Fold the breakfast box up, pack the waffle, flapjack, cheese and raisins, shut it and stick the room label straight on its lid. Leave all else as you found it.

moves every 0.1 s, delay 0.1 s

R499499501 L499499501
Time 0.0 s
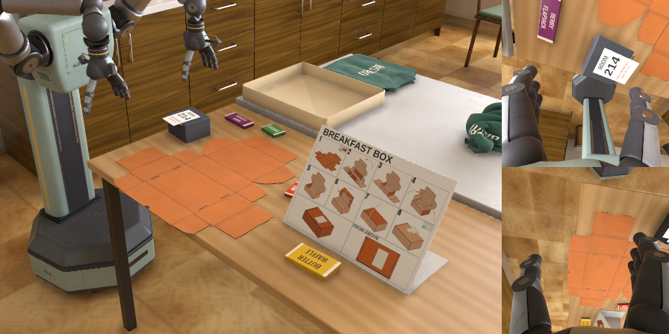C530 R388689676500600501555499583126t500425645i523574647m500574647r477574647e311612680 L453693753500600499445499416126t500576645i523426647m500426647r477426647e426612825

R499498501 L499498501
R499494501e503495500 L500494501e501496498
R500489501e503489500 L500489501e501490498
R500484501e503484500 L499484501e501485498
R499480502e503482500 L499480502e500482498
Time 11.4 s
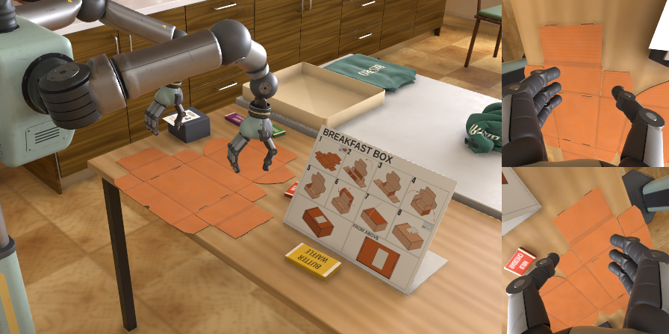C530 R499714617484597484407479470073t500452645i523542646m500542646r477542646e485607566 L428724697479597488571524567072t500548645i523458647m500458647r477458647e382618678

R504543511500482503500t500511500i500495500m500495500r500495500e474549537 L499517503501491501500
R502530507500487501500t500501500i500501500m500501500r500501500 L499503499501497499500
R500514503500493500500t500501500i500501500m500501500r500501500
R499503500i500503500m500503500r500503500
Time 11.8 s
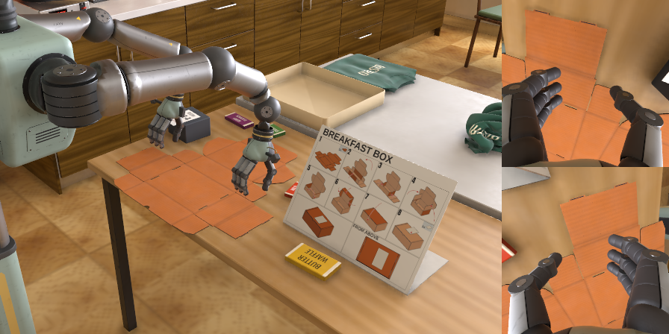C530 R501734623484596478420474446066t500457645i523540646m500540646r477540646e476626581 L428734699479597485557524578071t500546645i523457647m500457647r477457647e386628674

hold
hold
L498500499
hold
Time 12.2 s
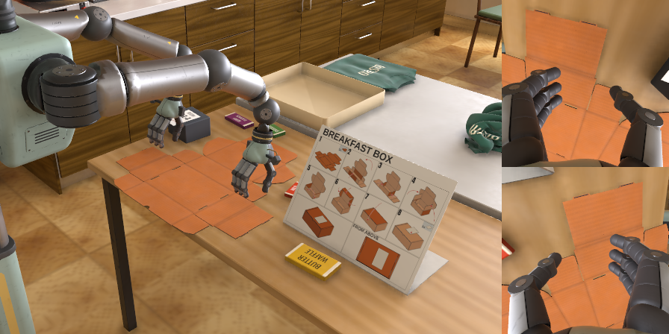C530 R501735623484596478421474444070t500455645i523543646m500543646r477543646e475628582 L428734699479597486558524578070t500545645i523457647m500457647r477457647e385628675

R498498498 L497499499
R497497497 L496498498
hold
hold
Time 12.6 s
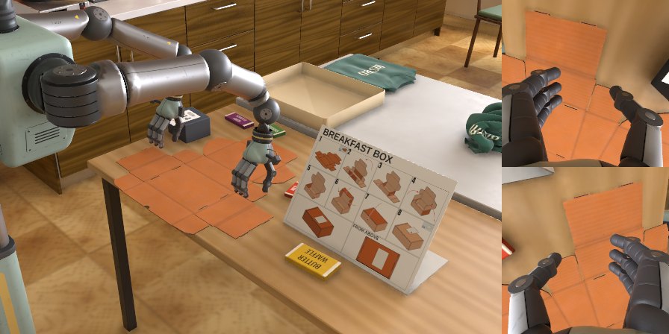C530 R501735623484596478421475445070t500455645i523543646m500543646r477543646e475627582 L428734699479597486558524578070t500545645i523457647m500457647r477457647e385628675

hold
R497510500 L498510498
R495520502501500500500e487528511 L498521497
R495523503 L499524497
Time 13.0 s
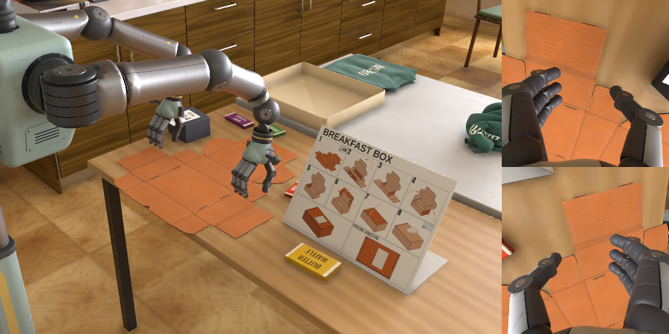C530 R501736623484596478421475445070t500455645i523543646m500543646r477543646e474629582 L428735699479597486558524578070t500545645i523457647m500457647r477457647e385629675

R496520503 L500519497
R494511504 L501511495500499500500
R492503504 L503503493
R490503504500500500500 L504502490
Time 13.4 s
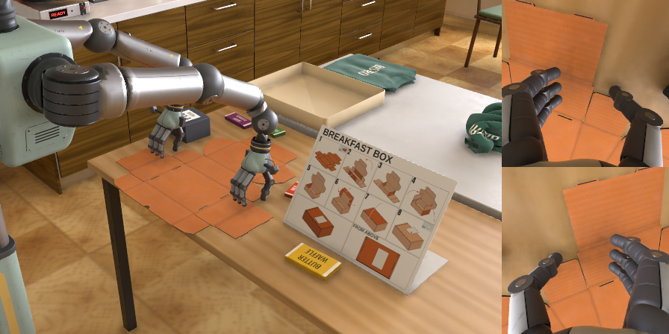C530 R499744626485597479420476444069t500457645i523543646m500543646r477543646e468638587 L429743698479597486557523579069t500544645i523457647m500457647r477457647e389636670

R491502504 L505502490
R493502502t500498500
R495501499501500502500 L499501495497501500500t500501500
R496497497506499507500t500497500 L497497496492501495500
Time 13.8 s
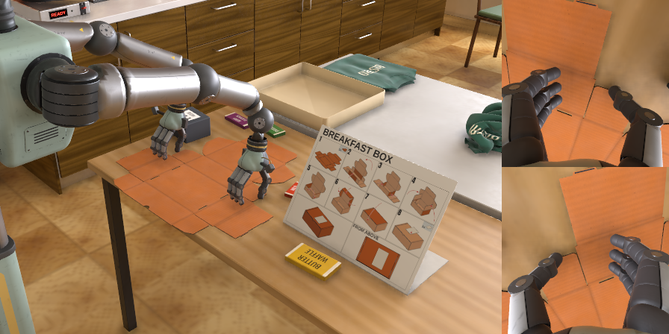C530 R497744628486597480420477445068t500457645i523543646m500543646r477543646e468638587 L430743697479597487556523579069t500544645i523457647m500457647r477457647e390637668

R498491495511499513500 L496491497488501489500
R498486496514499515500t500498500 L496486498485502486500
R497482498515499514500 L497482498485502486500
R494481501515498514500t500501500 L500481494485501486500
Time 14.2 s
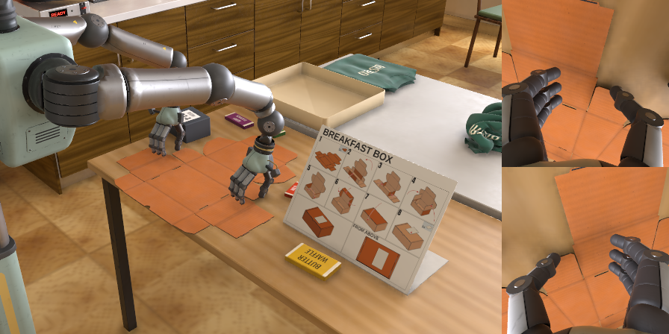C530 R498742627472596492423473442072t500453645i523543646m500543646r477543646e478634577 L430741697492596473560526576071t500546645i523457647m500457647r477457647e380633679

R491480504515498515500 L504480491485501485500
R485479511515498514500t500502500 L511480485485502486500t500498500
R481480517513499512500t500502500 L516480481487501488500
R473486526506500505500 L525486471494501495500
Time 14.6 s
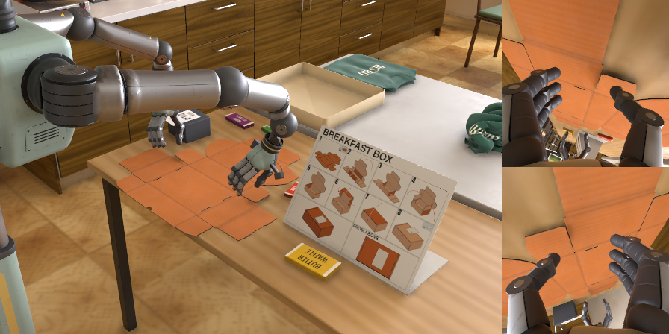C530 R494732630452587513430471435071t500454645i523543646m500543646r477543646e486632565 L433732693512587452567529569070t500545645i523457647m500457647r477457647e368632686

R465496534498500498500 L532496463502500502500
R464506534493499493500 L534507463507500507500
R470515529491500491500 L528515469509500509500
R479518520492501493500 L519517478508500507500
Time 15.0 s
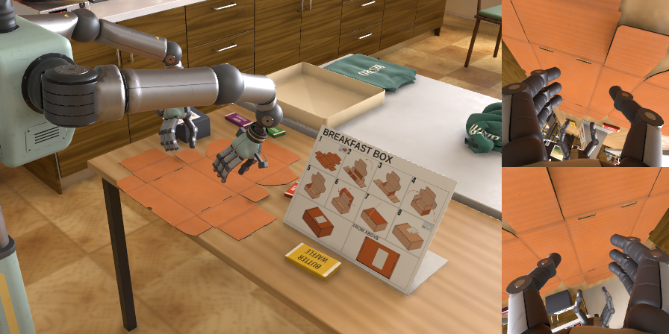C530 R482732642454588511430471435071t500455645i523543646m500543646r477543646e481632573 L445731681510588453566529569070t500545645i523457647m500457647r477457647e377632681

R486515512494500495500 L512515485506500505500
R491508506 L505509491504500503500
hold
R499500497500500499500
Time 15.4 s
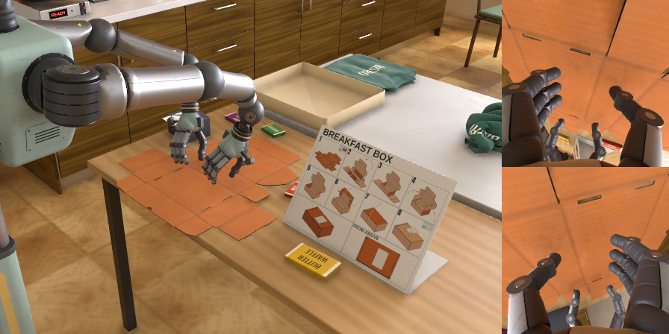C530 R476738649461592503427471438071t500455645i523543646m500543646r477543646e470636586 L452738675502592462564529572070t500545645i523457647m500457647r477457647e388636670

L498499499
R498496497t500502500i500498500m500498500r500498500 L498496499t500498500i500502500m500502500r500502500
R496480495500501500500t500506500i500495500m500495500r500495500 L495481497t500495500i500505500m500505500r500505500
R496465490500503500500t500509500i500491500m500491500r500491500 L490465495500497500500t500492500i500509500m500509500r500509500
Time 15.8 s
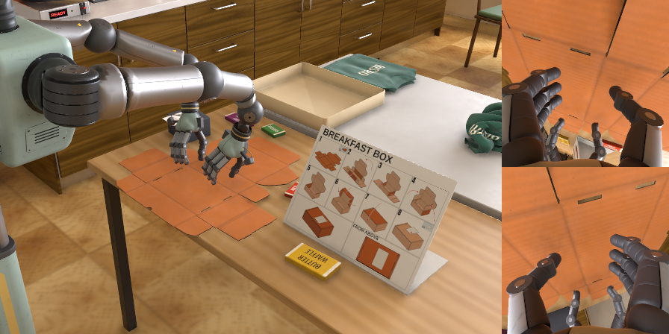C530 R476738649461592503427471438070t500455645i523543646m500543646r477543646e470636585 L451737675502592462564528572069t500544645i523457647m500457647r477457647e388635671

R497463477495510497500t500511500i500489500m500489500r500489500 L477463497503490505500t500489500i500511500m500511500r500511500
R499472465488517493500t500503500i500499500m500499500r500499500 L465472499506483511500t500497500i500501500m500501500r500501500
R503483460486522493500t500511498i500495499m500495499r500495499 L461483504507477513500t500489498i500505499m500505499r500505499
R507493460488525495500t500502500i500498500m500498500r500498500e517492472 L460493509505475513500t500498500i500503500m500503500r500503500
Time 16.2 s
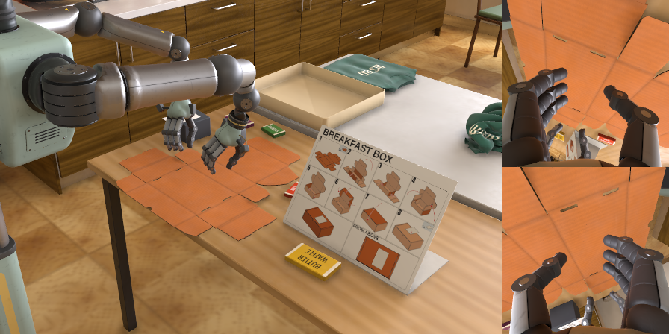C530 R475725640467594501417471452052t500464645i523534647m500534647r477534647e482626572 L443724674500594466551529581052t500536645i523467647m500467647r477467647e375626683

R513501461491527499500i500499500m500499500r500499500e516496467 L461500515502473510500i500501500m500501500r500501500
R518504462494528502500t500508499i500495500m500495500r500495500 L463504518499472506500t500491498i500505499m500505499r500505499
R519507463497529504500t500501500i500499500m500499500r500499500 L464506521496471502500t500499500i500501500m500501500r500501500
R521507464500529504500t500503500i500498500m500498500r500498500 L465507522495471500500t500495499i500503500m500503500r500503500e452509515
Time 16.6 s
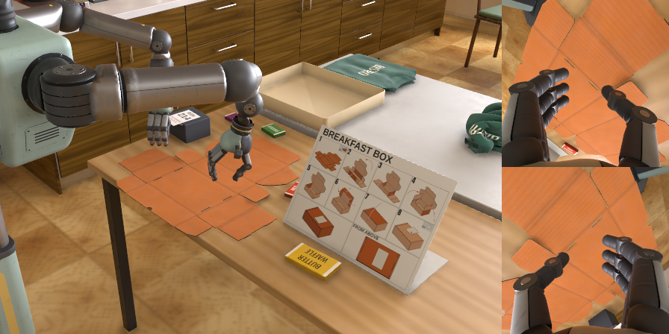C530 R481725624469595500405469492046t500468644i523532646m500532646r477532646e491625556 L426723680499595470510530595045t500532644i523469646m500469646r477469646e359627691

R521508464501529505500t500498501 L466508522495471500500t500503501i500499501m500499501r500500501
R521509466501528505500 L468508522495472499500
R521513467501529505500 L468512522495471499500r500499500
R519515471502528504500 L472515521495472498500
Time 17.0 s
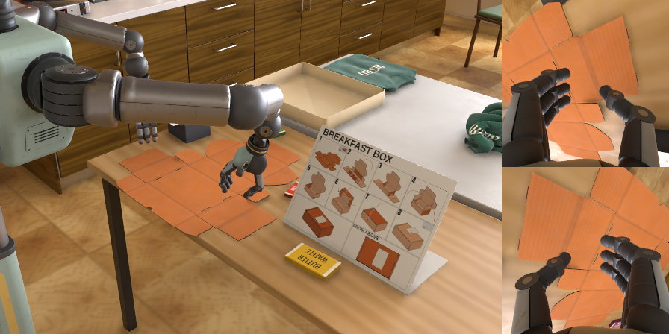C530 R491728609465593514413462533043t500469645i523530646m500530646r477530646e495630532 L412727690514593465469537588043t500530644i523470647m500470647r477471647e336631696

R517517475502526503500 L476517518496474498500
R514516480503523503500 L480517515497477498500
R508510488502514502500 L488510508498486498500
L496503503
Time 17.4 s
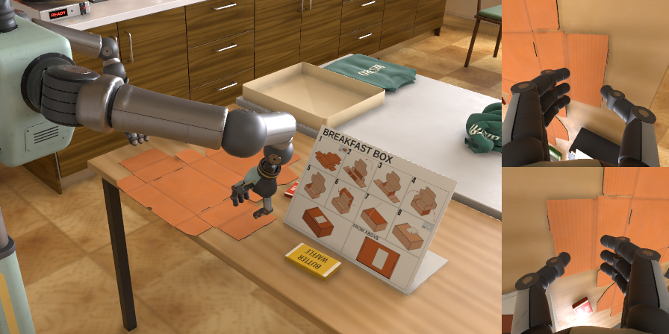C530 R499736598469590531437456564044t500469645i523530646m500530646r477530646e494636513 L401735699530590469437544565044t500532645i523470647m500470647r477470646e317637695

hold
hold
L499499499
R499499499
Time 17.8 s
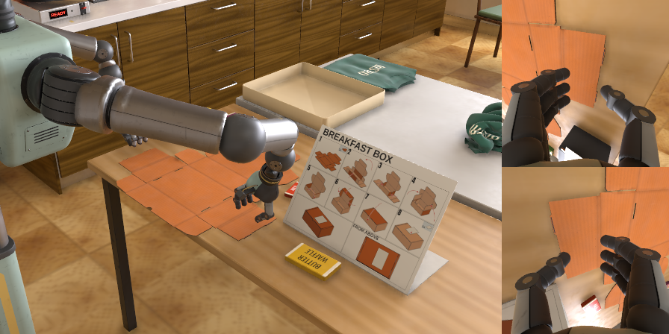C530 R500736598469590532438455564044t500469645i523530646m500530646r477530646e494637513 L401735699531590469437544564044t500532645i523470647m500470647r477470646e317637695

L500498498
hold
hold
L500499499
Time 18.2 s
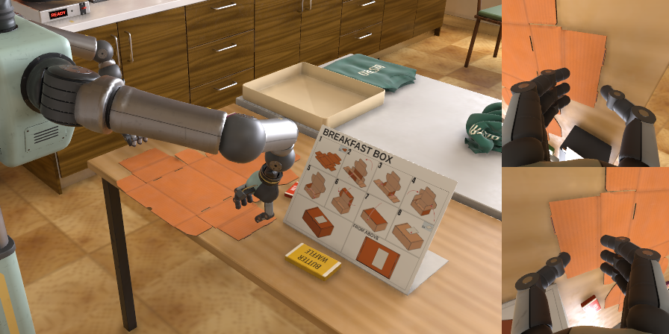C530 R500736598469590532438456564044t500469645i523530646m500530646r477530646e494636513 L401735699531590469437544564044t500532645i523470647m500470647r477470646e317637695

hold
hold
R500507498 L502507497
R502515497 L506516495
R503518497 L507519493
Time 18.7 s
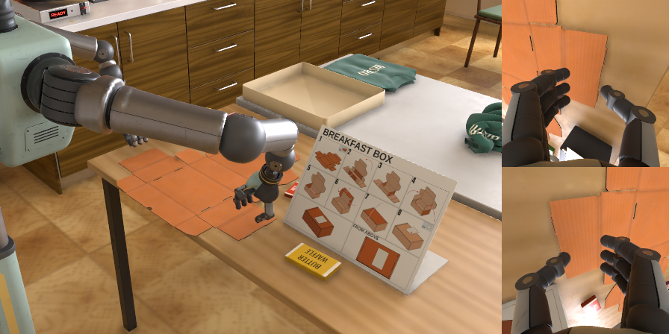C530 R500737598469590532438456564044t500469645i523530646m500530646r477530646e494637513 L402736699531590469437544564044t500532645i523470647m500470647r477470646e317637695

R503515498 L506517494500501500500
R501508498 L503509496
L500502498500500500500
hold
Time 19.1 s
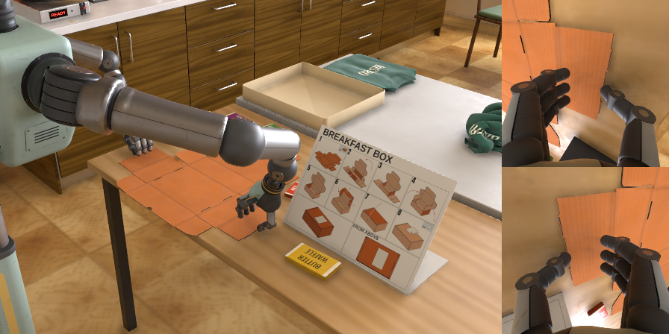C530 R501744597469590532438456564042t500470645i523530646m500530646r477530646e493640515 L405743697531590468438544564044t500531645i523470647m500470647r477470646e321641694

Rt500498500
hold
R498500499501500500500t500497500
Rt500496501
hold
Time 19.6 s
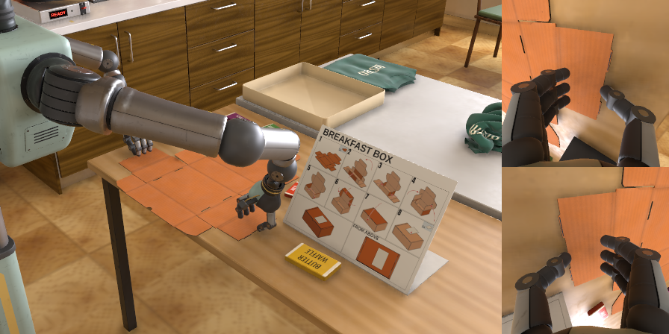C530 R501744597469590532438455564042t500470644i523530646m500530646r477530646e493640515 L405743697531590468437544564043t500531645i523470647m500470647r477470646e321641694

R498500500 L500500499t500502501
R496500502 L502500496
R493500505t500496501 L505500493
R492501507t500497501 L507500491
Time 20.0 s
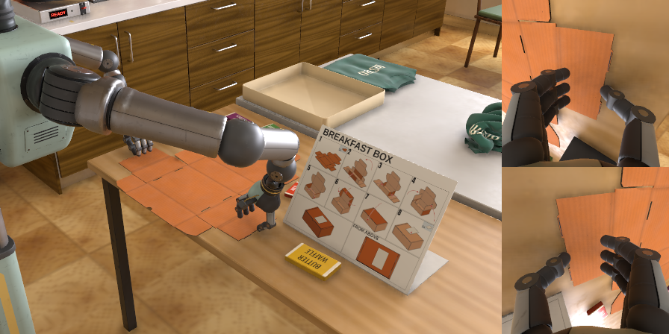C530 R500743598470590533437455564044t500468645i523530646m500530646r477530646e493640515 L405743696531590469437544564044t500532645i523470647m500470647r477470646e322641694

R492501508 L507500491
R492502507 L506502493
R494502505t500502500 L505502494t500497500
R495497503 L504497495t500495500
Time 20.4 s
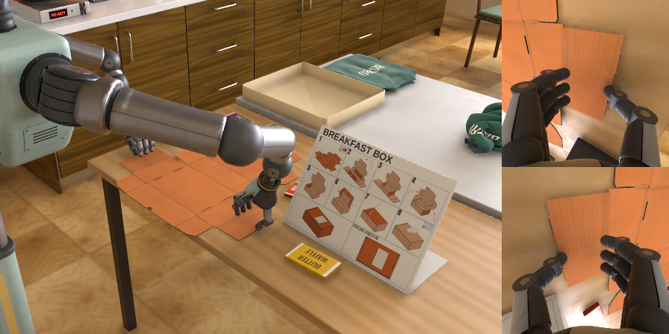C530 R499743599471590532437457565049t500463645i523530646m500530646r477530646e493640516 L407742694530590470437543565049t500536645i523470647m500470647r477470646e323641694

R495491503t500506500 L504490495t500494500
R495485504t500508500 L504484495t500492499
R494481504t500510500 L504481494t500490499e501490503
R492481506t500513499 L505481492t500488498e501492502
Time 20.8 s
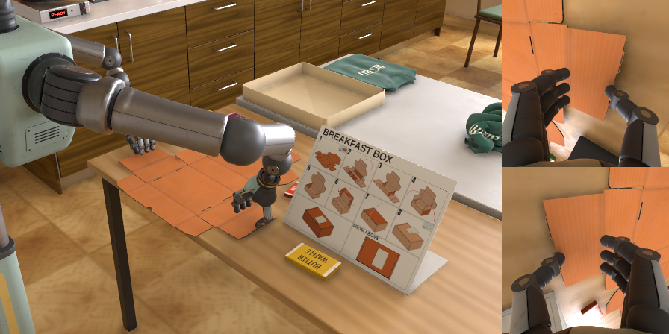C530 R498739600470590532438456565053t500460646i523530646m500530646r477530646e494638514 L407738694530590469437543564052t500539646i523470647m500470647r477470646e322639695

R491482507t500515498 L507482491t500486498e504495502
R491483509t500516498 L509484490t500485498
R489484511t500518497 L511485489t500484498
R487485513t500519497 L513485487t500483497
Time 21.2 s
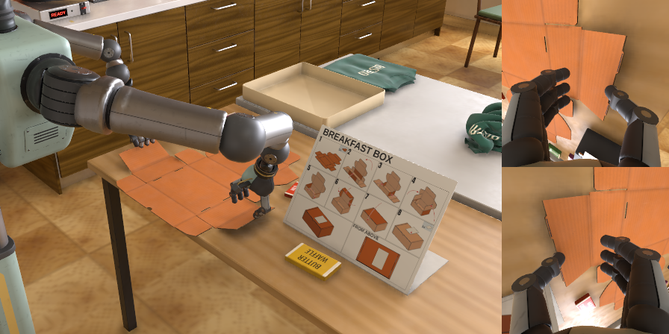C530 R496732602471590531437457565051t500461646i523530646m500530646r477530646e494635514 L409731692530591470436542564051t500538646i523470647m500470647r477470646e321636696

R486487514t500519497 L514487486t500483497
R488494511t500519497 L511494488t500483497
R493500506 L506500494
R503498497 L496498504
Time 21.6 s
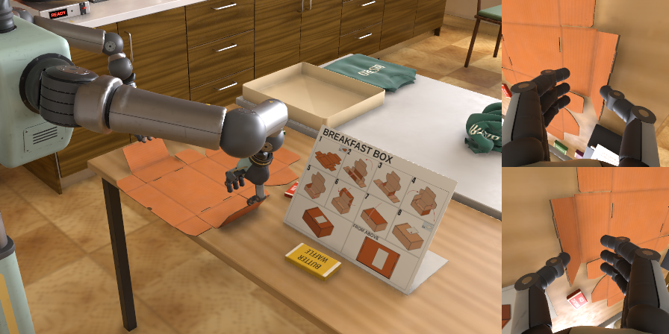C530 R493726605471590532437457565038t500474643i523530646m500530646r477530646e494634515 L412725688530591470437542565038t500525643i523470647m500470647r477470646e323635696

R510494489t500505500 L489493511t500497500
R508492489t500495502 L490491510t500506502
Rt500489502 Lt500510502
Rt500489502 Lt500510502
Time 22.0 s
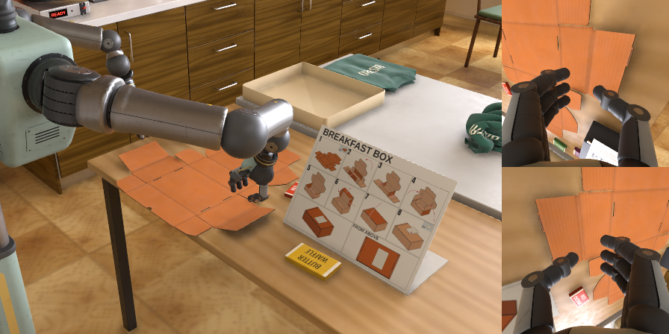C530 R496725602469590532438455564032t500480643i523530646m500530646r477530646e494633512 L410724692531590469437544564034t500521643i523470647m500470647r477470646e319633696

Rt500492501 Lt500507501
hold
hold
R500499500 L500500500
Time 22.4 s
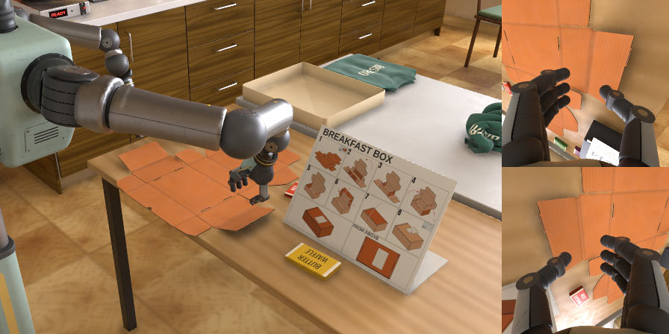C530 R496724602469589533438455564042t500470645i523530646m500530646r477530646e494633511 L409723692531590468437544564043t500530645i523470647m500470647r477470646e319633696

R500500500 L500500500
hold
hold
hold
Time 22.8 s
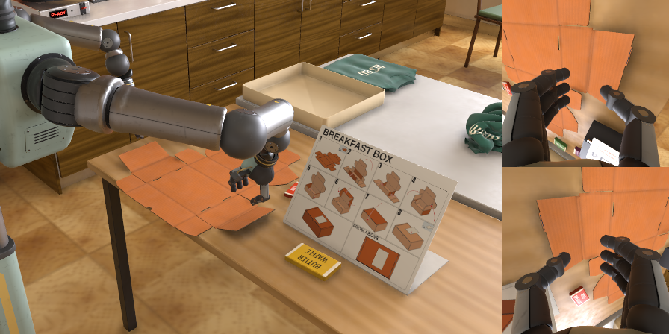C530 R496725602469589533438455564043t500469645i523530646m500530646r477530646e494633512 L410724692531590468437544564044t500531645i523470647m500470647r477470646e319633696

R501501505499488498500t500496500i500504500m500504500r500504500 L504503501502512499500t500504500i500497500m500497500r500497500
R503504511498477496500t500492500i500507500m500507500r500507500 L510506503503523498500t500507500i500493500m500493500r500493500
R504506515497473496500t500489500i500510500m500510500r500510500 L513507505504527498500t500510500i500490500m500490500r500490500
R503506514497472496500t500489500i500510500m500510500r500510500e502492555 L513506505504528498500t500511500i500490500m500490500r500490500
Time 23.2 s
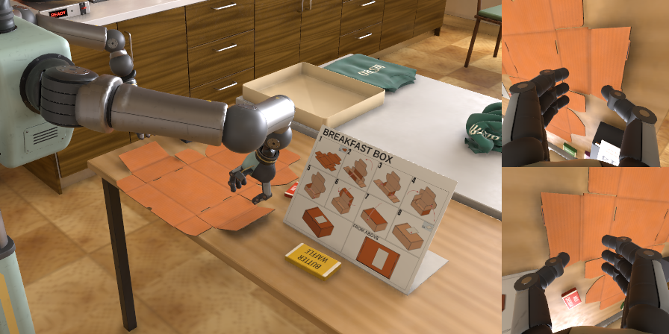C530 R497726604467591526426458553049t500466645i523533646m500533646r477533646e495633520 L412725692527590465450544575049t500534645i523467647m500467647r477467646e326633696

R502505513498472496500e498490554 L512505503504528497500r500493500
R502504512498473496500 L511505502504527497500
R502504512498472495500 L511505502504528498500
R502505512497472495500 L512506503505528498500
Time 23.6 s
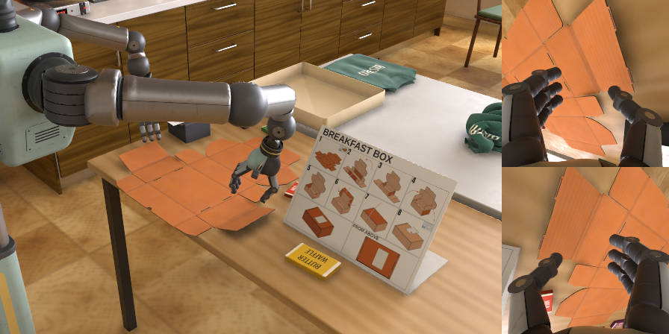C530 R499729610465593509409464519068t500456645i523542646m500542646r477542646e494629541 L417728694515591462487540591068t500544645i523458647m500458647r477458647e343631695

R503506513497472496500 L513506503505527497500
R502506513498472496500 L512506502504527498500
R501505513498472495500 L511506502504528498500e545495480
R501506512498474495500 L511507502504527497500
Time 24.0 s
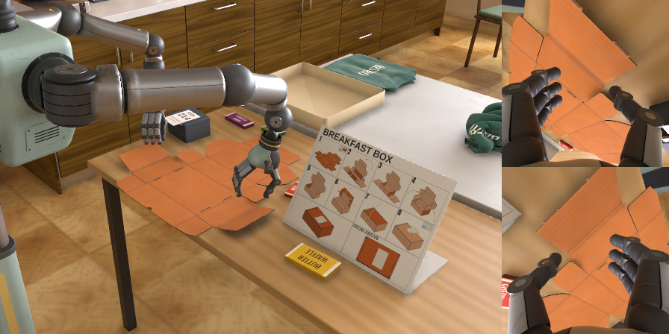C530 R500732616471595492407470480069t500456645i523542646m500542646r477542646e487628563 L423731696502593464527535590069t500544645i523457647m500457647r477457646e361630690

R500513511498475496500 L511513501504525497500
R500520510498479496500 L510519499504521498500
R498525507499487497500 L506524497502513499500
R496524504 L503524496
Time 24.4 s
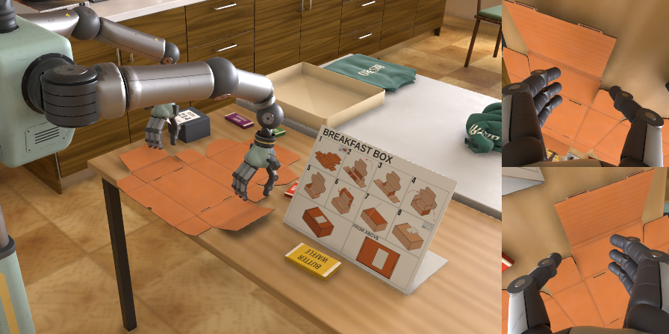C530 R501739622483597480420475446069t500456645i523542646m500542646r477542646e475634581 L428738697493595470561528574069t500544645i523457647m500457647r477457646e379633679

R495515501 L502515495
R493505502 L503505493
R493500503500500500500 L502503491
R493500503 L503503491
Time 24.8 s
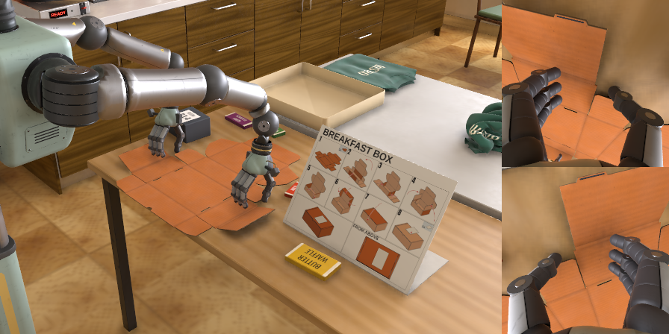C530 R500744623485597480420476445069t500456645i523542646m500542646r477542646e472637583 L430743696493595471562527574068t500543644i523457647m500457647r477457646e381636677

R496500501 Lt500503501
L500502494
R498496498504500504500 L499498493t500505501
R498492498509500509500 L500495493
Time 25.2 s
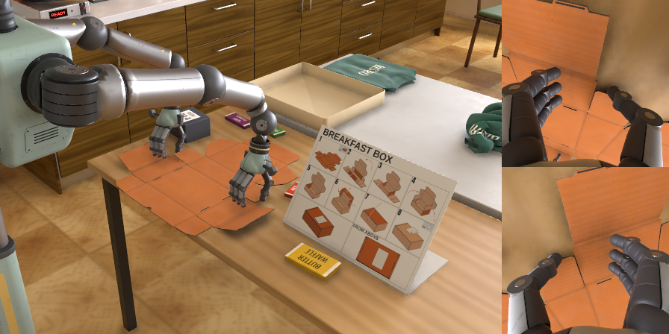C530 R499744624484597480420476445069t500456645i523542646m500542646r477542646e473637582 L431743696493596472561527574067t500542645i523457647m500457647r477457646e381636677

R499489497513499512500 L500491494497501498500t500505501
R498487498515499514500 L501487494495501496500
R495485500515499515500 L501485493490501492500
R493485503515499514500 L502485492487501488500t500501500
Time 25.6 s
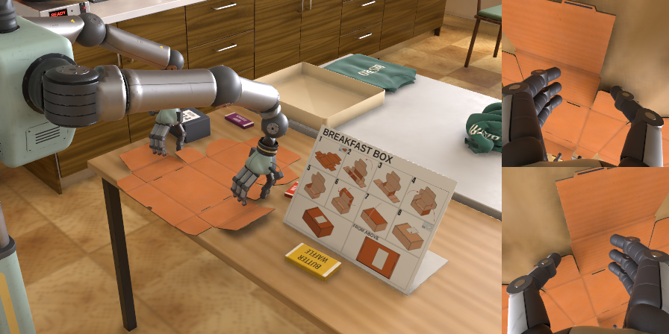C530 R500740624470595495424473441070t500455645i523542646m500542646r477542646e481634572 L431740695495595469562528573072t500547645i523457647m500457647r477457646e378634679

R488483508516499515500 L506484488484501485500t500499500
R485482511516498516500t500501501 L510482485483501485500
R488489508511498511500 L507488488489501490500t500498500
R496495502
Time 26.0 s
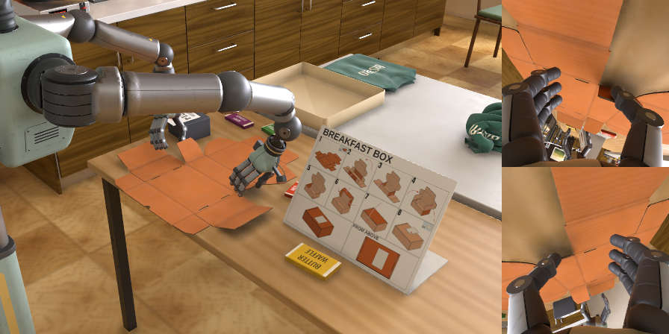C530 R496733627449584517431471434070t500455645i523542646m500542646r477542646e487634562 L435733691514585449568529567072t500547645i523457647m500457647r477457646e369633686

Lt500498500
Lt500498500
L498498498499500500500
Lt500498499
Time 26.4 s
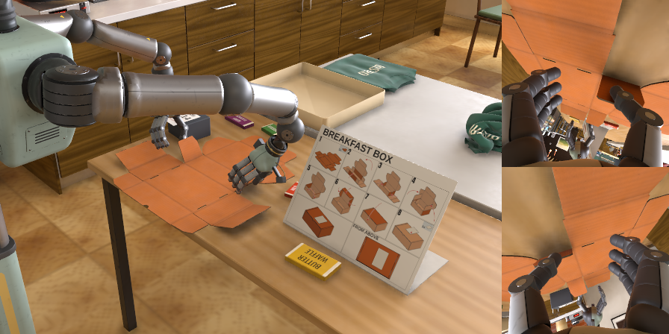C530 R496732628448583518431471433069t500455645i523542646m500542646r477542646e487634562 L435732690515584447569529566071t500546645i523457647m500457647r477457646e368633686

R497498498
L499499499t500498499
hold
R497499498t500500499
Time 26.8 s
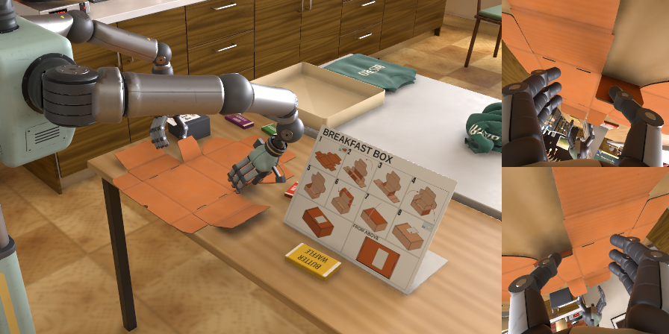C530 R495732627448583518431471433069t500455645i523542646m500542646r477542646e487634561 L435732690515583447569530566069t500544645i523457647m500457647r477457646e369634686

hold
Lt500501500
R498498500 L499499498
R494493504 L499498497t500501501
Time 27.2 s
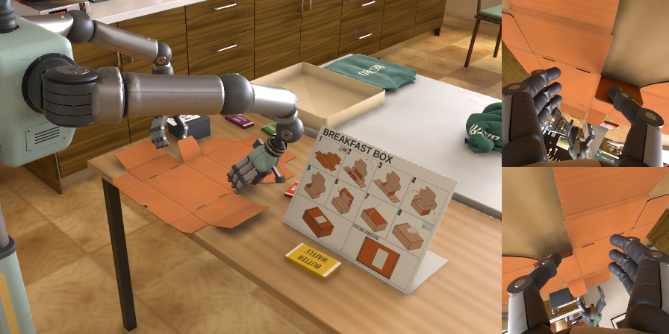C530 R495732627448583518431471433069t500455645i523542646m500542646r477542646e487634561 L435732690515583447569530566068t500544644i523457647m500457647r477457646e369634686

R488489509 L498498496501500499500t500501501
R485488511501499500500 L499497496
R484489512 L501497496
R484492513500500500500 L504495493
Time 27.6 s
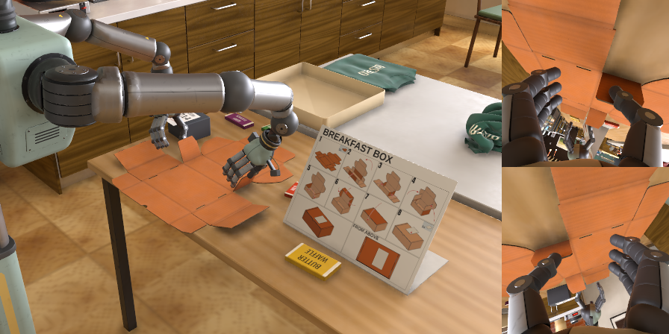C530 R491728632448583518432472433069t500455645i523542646m500542646r477542646e488632561 L435732689516584448569529567070t500545645i523457647m500457647r477457646e367633687

R484496515 L507495489
R481500517499500499500 L511496486501500501500
R480505518497500497500 L514497483503500503500
R480509518495500495500t500499500 L516500481505500505500
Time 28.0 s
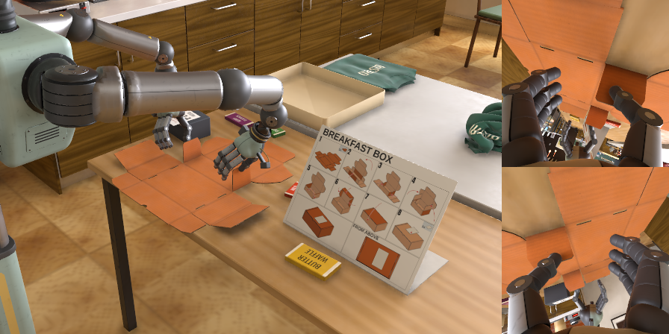C530 R483728640449585516431471434069t500456644i523542646m500542646r477542646e485632566 L440730684514585449568529567070t500545645i523457647m500457647r477457646e370632685

R481513517493500493500t500499501 L517504479507500507500
R483515515492500492500 L516510481508500507500
R486515513493500493500 L513513484507500506500
R488514510495500495500 L509514487506501505500t500500499
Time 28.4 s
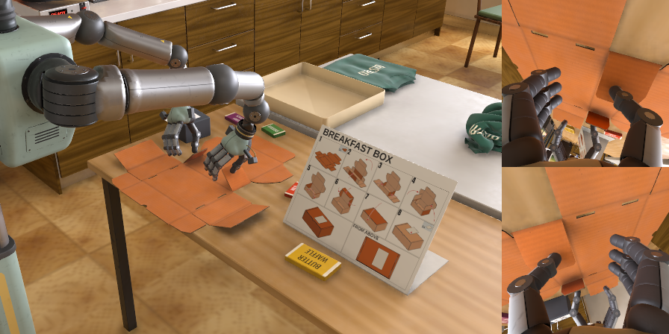C530 R476733646457590508428472436070t500455645i523542646m500542646r477542646e479634576 L447733678506590457565529570069t500545645i523457647m500457647r477457646e378632680

R490512507496500496500 L507513490504500504500
R494507503 L503507494502500502500
L500502497
Rt500501500
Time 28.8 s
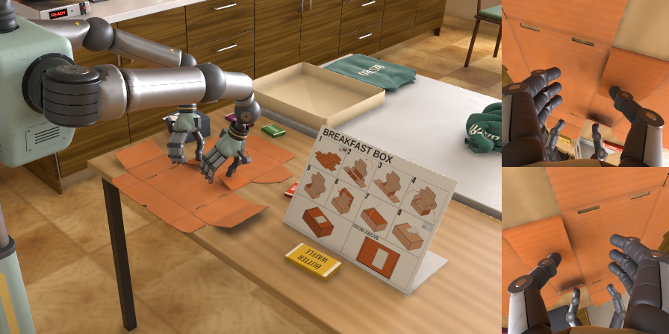C530 R474738649461592504427472438070t500455645i523542646m500542646r477542646e471637584 L449738675502592461564529571069t500544644i523457647m500457647r477457646e386635673

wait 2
Lt500501501
R499499497 L497499498
hold
Rt500500499
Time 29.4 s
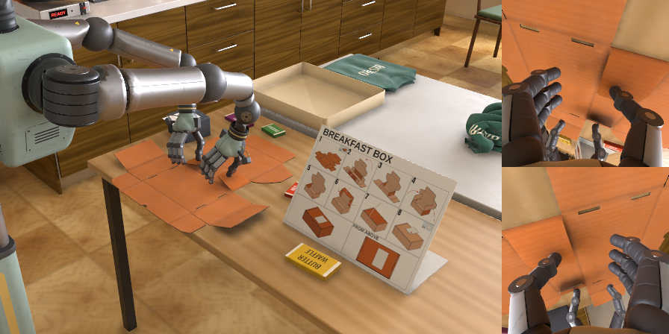C530 R474738649461592504427472438069t500455645i523542646m500542646r477542646e472637584 L449738675502592462564528571070t500545645i523457647m500457647r477457646e386635673

hold
hold
hold
R497484497t500503500i500497500m500497500r500497500 L496483498t500498500i500502500m500502500r500503500
